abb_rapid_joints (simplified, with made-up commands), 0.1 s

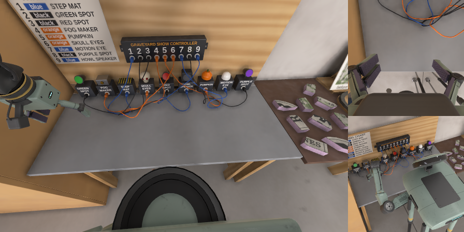R joints -111 96 61 116 -106 -98 -9, 518 318 203, 25 0 -97, -1 -100 0, 120. Torso joints 621. Base. Head -4 52. Camera 231 -5 543, 61 -4 -79, -7 -100 0
MoveAbsJ [-111.1,95.7,61.4,116.1,-106.3,-98.1,-9.3], v10, fine, tool0;
g_MoveTo 120.0;
Set_torso [620.7];
Set_base [0.0,0.0,0.0];
Set_head [-3.8,52.2];

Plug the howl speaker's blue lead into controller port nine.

Stop;
